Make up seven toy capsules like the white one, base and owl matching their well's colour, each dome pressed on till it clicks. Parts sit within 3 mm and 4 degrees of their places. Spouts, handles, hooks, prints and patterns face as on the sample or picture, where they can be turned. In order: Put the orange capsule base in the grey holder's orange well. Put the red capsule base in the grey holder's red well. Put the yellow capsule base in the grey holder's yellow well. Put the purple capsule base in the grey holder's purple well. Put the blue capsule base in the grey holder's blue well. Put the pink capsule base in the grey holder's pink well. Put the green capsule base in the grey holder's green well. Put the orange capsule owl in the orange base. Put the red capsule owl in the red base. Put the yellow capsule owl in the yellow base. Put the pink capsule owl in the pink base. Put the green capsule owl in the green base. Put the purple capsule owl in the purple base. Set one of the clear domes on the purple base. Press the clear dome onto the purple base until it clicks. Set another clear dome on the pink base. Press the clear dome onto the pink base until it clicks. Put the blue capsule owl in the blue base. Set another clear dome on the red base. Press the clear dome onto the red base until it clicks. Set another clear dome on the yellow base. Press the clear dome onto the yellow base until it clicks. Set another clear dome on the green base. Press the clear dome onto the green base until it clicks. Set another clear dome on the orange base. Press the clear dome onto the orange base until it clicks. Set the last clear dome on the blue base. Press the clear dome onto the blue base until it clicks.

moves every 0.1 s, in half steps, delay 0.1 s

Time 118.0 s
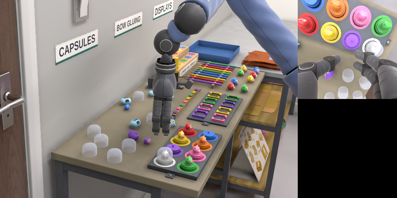C523 R514650561501600499497499400030t500473676i515525678m485525678e573547655

R466520554504476502500
R481522529503486501500
R495514511501492502500
R502504503
R503498501
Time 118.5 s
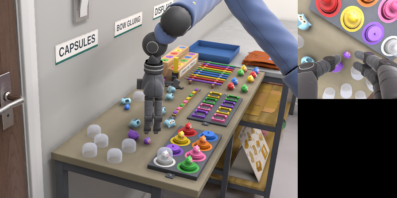C523 R509655569500600500510500401030t500473676i515525678m485525678e573549658

hold
hold
R503508501
R502520499
R502530499
